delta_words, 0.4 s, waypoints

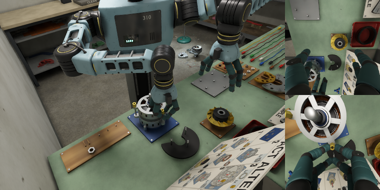R 36 490 462, 0 100 0, 97 0 25, 7, tips 19 -12 130, 19 11 130, -19 5 128, -19 -5 128. L 233 392 524, 0 100 0, 59 0 -81, 108, tips 19 62 132, 19 -62 131, -19 -62 131, -19 63 131. Base. Camera 611, -6 65 76, 100 9 0

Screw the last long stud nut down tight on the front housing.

R right 4 up 1 away 3 ccw 15 open 17t500490501i500510500m500512503r500488502 L away 1 open 1t500500500i500500500m500499501r500500500 B500500500
